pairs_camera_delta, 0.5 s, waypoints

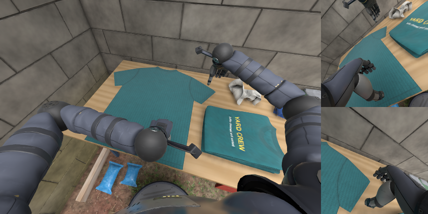R 288 -158 682, 0 62 79, 60 -63 50, 70, tips 15 4 125, 21 90 126, 4 90 125, -12 90 122, -28 92 108. L 18 126 488, 0 62 79, -25 76 -60, 69, tips 15 -5 124, 21 -89 126, 4 -89 125, -12 -90 122, -28 -92 108. Base. Head -10 52. Camera 1388, 0 -62 -79

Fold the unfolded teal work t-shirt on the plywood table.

R: position x=+13 y=+41 z=+68 rotation rx=+0.2 ry=+6.0 rz=+6.9 grip=+1 thumb thumb_x=+0 thumb_y=+0 thumb_z=+0 index index_x=+0 index_y=+0 index_z=+0 middle middle_x=+0 middle_y=+0 middle_z=+0 ring ring_x=+0 ring_y=+1 ring_z=+0 little little_x=+0 little_y=+0 little_z=+0 | L: position x=+69 y=+64 z=+31 rotation rx=+0.0 ry=+1.2 rz=+1.3 grip=+1 thumb thumb_x=+0 thumb_y=+0 thumb_z=+0 index index_x=+0 index_y=+0 index_z=+0 middle middle_x=+0 middle_y=+0 middle_z=+0 ring ring_x=+0 ring_y=+0 ring_z=+0 little little_x=+0 little_y=+0 little_z=+0 | base forward=+0 left=+0 turn_left=+0.0
